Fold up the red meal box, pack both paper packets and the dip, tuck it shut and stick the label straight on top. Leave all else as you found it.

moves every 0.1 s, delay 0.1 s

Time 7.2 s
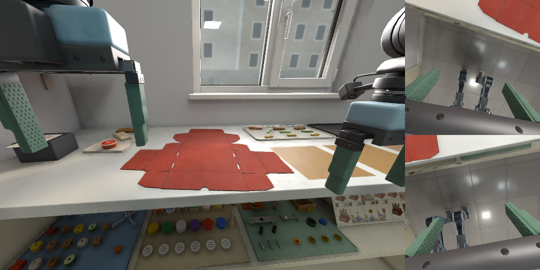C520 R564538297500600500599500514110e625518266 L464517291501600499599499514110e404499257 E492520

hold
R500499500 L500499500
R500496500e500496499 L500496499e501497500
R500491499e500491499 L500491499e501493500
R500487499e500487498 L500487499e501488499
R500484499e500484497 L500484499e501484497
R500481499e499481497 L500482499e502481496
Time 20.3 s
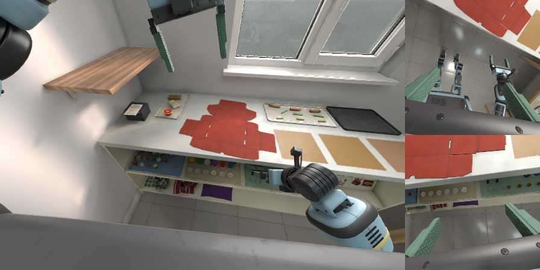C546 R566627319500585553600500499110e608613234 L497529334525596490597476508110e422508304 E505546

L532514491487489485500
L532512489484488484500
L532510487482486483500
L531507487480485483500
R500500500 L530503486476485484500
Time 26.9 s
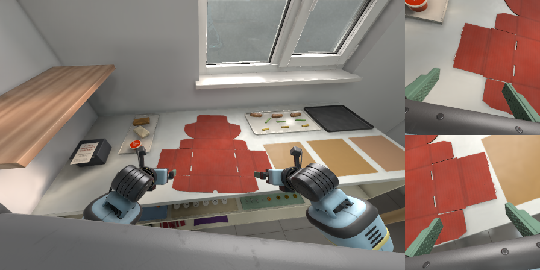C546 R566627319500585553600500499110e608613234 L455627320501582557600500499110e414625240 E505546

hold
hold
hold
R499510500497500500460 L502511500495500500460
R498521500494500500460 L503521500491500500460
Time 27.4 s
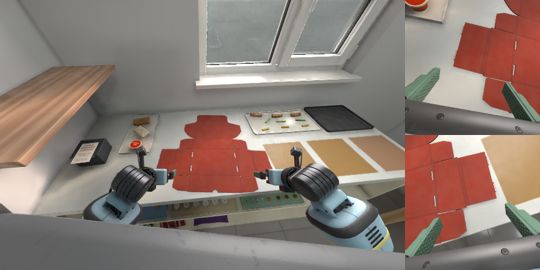C546 R566627319500585553600500499110e608613234 L456627320501582557600500499110e414625240 E505546

R498524500493500500460 L504524501490500500460
R498520500493500500460 L503520501491500500460
R499512500496500500460 L502512500494500500460
R499504500499500500460 L500504500498500500460
R500500500500500500460 L500500500500501500460
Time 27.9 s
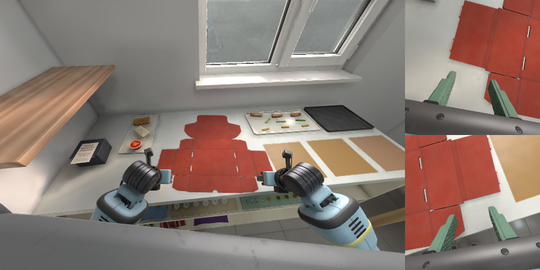C546 R565637319500590544600500499049e606614235 L457637320500590544600500499050e417626242 E505546

R500500500500500500466 L500499499500501500464
R500500500
L500500500
hold
hold
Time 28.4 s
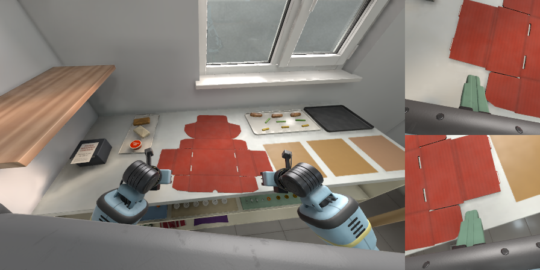C546 R565637319500590544600500499000e606614235 L457637320501590544600500498000e417626242 E505546

R498508501 L505508500
R497516502 L509516501500499500500
R497517502 L509517500
R498512501 L507513500
R498510501 L504511500
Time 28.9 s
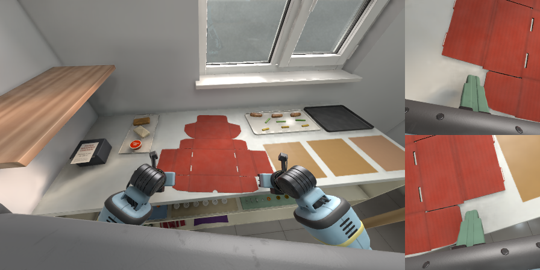C546 R564643320500590544600500499000e604615234 L460643320500590544600500499000e418626240 E505546

R498509500 L502509500
R499508500 L501508500
R499508500 L501508500
L501509500
hold
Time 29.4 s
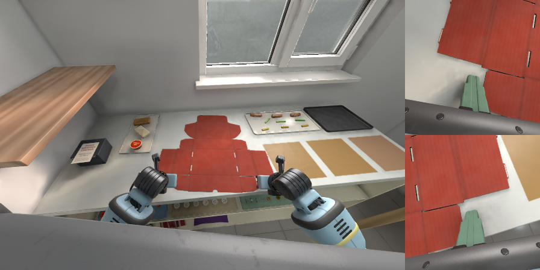C546 R564646321501589545600500499000e604616234 L461646321500589545600500499000e419627240 E505546

hold
R495505500 L506506499
R491503500 L510504499
R486502500499500501500 L514503499
R485501501 L515502499
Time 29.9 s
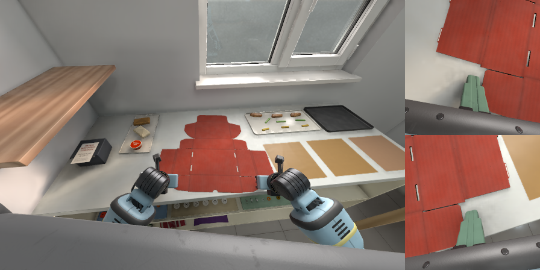C546 R562646320502590544600499498000e603616234 L462645320499589545600501500000e420627239 E505546

R491499501 L511500500499501499500
R495495501 L507496501
R494489500 L507490500
R492484500500499503500 L508484499500501497500
R487479500500497506500 L513479499500503493500
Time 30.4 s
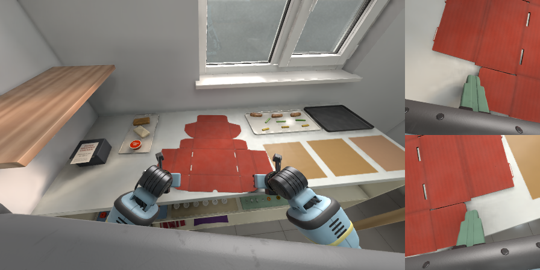C546 R560642320502590544600498498000e601617235 L464643320498590544600502500000e422627241 E505546

R486480500500496509500 L514480500500504491500
R500502500500498504500 L500502500500502497500
R514527499500502497500 L486525500500499504500
R508528499500502495500 L492527499500498504500
R495512500 L504514500500499502500
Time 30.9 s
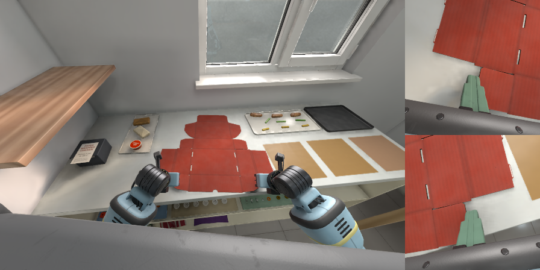C546 R561644319500590544600501499000e602617235 L463644320501590544600500499000e421627240 E505546

R491497500500499503500 L506506500
R491488500500497507500
R486481500500495510500
R480478500500494512500 L502501500
R470479500500493513500
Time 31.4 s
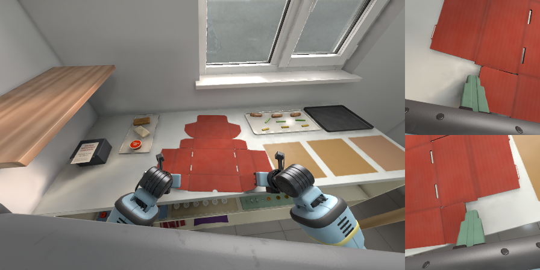C546 R557639320491589544600509503000e601617235 L464645320499590544600501500000e422627240 E505546

R461484500500492513500
R458493501500493512500 L501500500
R458503501500495511500 L500500500
R462513501500496509500
R469519501500497506500
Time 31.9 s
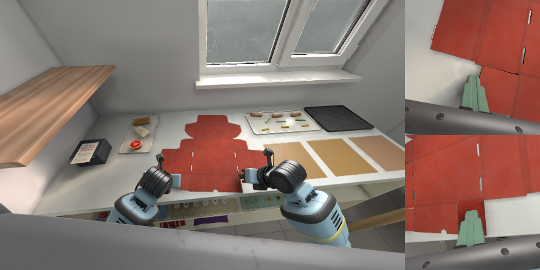C546 R537635320467585542594530513000e594620239 L465645320500590544600501499000e422627240 E505546

R477524500
R486526500 L501499500500500499500
R494518500 L504494499500501497500
L508487499500503494500
R498509499499500500500 L514482500499505491500
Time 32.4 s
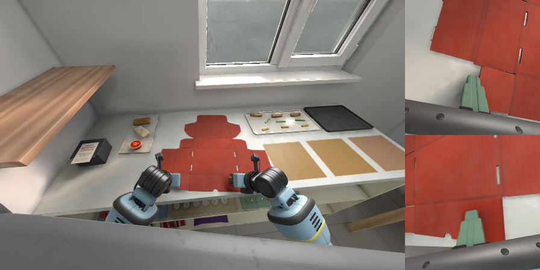C546 R529643321463583542593533516000e588623237 L465643321503590544600498498000e422627240 E505546

L520479500499506488500e505500508
L530479500500507487500
L540484500500507487500
L544494501499506488500
L542503501499506489500
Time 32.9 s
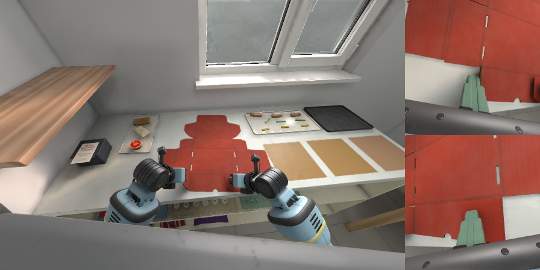C546 R528643321463583543593534516000e588623236 L479633320526587542597477488000e426627243 E505546

L536513500500504492500
L531520500500503494500
L523523500
L514522500
L506514500
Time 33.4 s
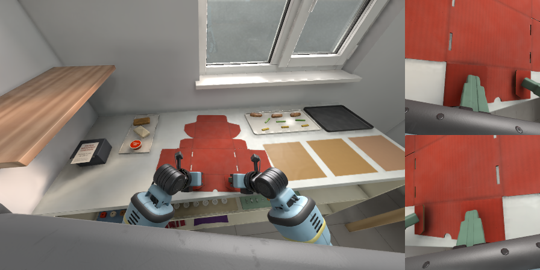C546 R528643321463583543593534516000e588623236 L496642320538584540593467483000e434628241 E505546

R499506500 L501505501500500500500
R505496501498501498500 L495495504499499502500
R512484506498502496500 L488484509499498504500
R518478523499503494500 L483479526500497506500
R518482538500503493500 L482485541500496507500
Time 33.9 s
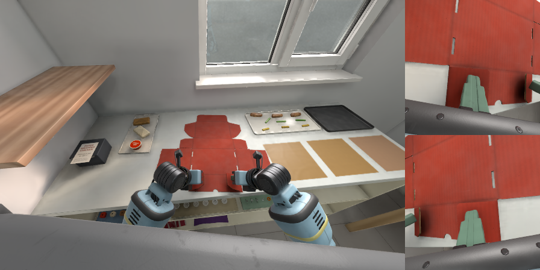C546 R532639322467585542595530513000e589622239 L493638322533585541594470485000e435628242 E505546

R522491548500504492500 L479493549500496508500
R526498549499504492500 L475499549500496508500
R531501547500504492500 L470501547500496508500
R534502544500504492500 L467502545500496508500
R535502543500504492500 L467502544500496508500
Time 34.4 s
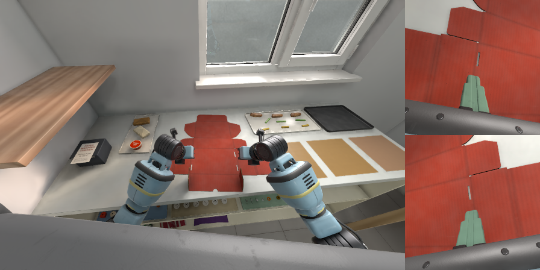C546 R545636347483589543599516506000e588615258 L480636348518589543598485492000e435622263 E505546

R535502544500504493500 L467502544501496508500
R534504543500504493500 L467503543501497507500
R532505539500503493500 L470504540500497507500
R522510529501502494500 L479509530500497505500
R512514519501502496500 L488514518500498503500
